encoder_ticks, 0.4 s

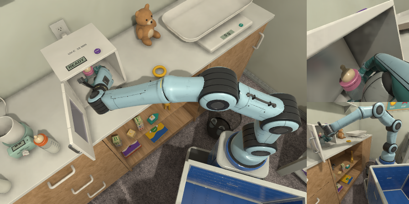R joints -99 6 45 64 105 -59 -5, 318 810 947, 22 82 -53, 97 -26 0, 49, tips 18 20 148, 25 87 149, 5 88 149, -15 84 144, -33 83 130. Camera -146 290 1720, 45 21 -87, 29 -95 -7
920,2121,2562,2774,3243,1376,1993,49,18,20,148,25,87,149,5,88,149,-15,84,144,-33,83,130

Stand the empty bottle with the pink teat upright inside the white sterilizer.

920,2121,2562,2774,3243,1376,1993,69,18,10,148,25,100,149,5,100,149,-15,100,145,-32,100,130
